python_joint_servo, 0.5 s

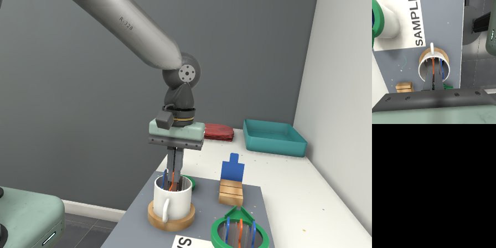R joints -32 10 -5 118 1 53 -63, 400 192 953, 0 0 -100, -100 0 0, 2. Torso joints 448. Camera 495 -297 1200, -15 96 -25, 98 17 8
arm.servo_j([-0.562, 0.168, -0.080, 2.060, 0.016, 0.919, -1.096])
arm.gripper.move(0.002)
torso.move(0.448)

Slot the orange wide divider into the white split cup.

arm.servo_j([-0.561, 0.175, -0.079, 2.065, 0.016, 0.905, -1.097])
arm.gripper.move(0.017)
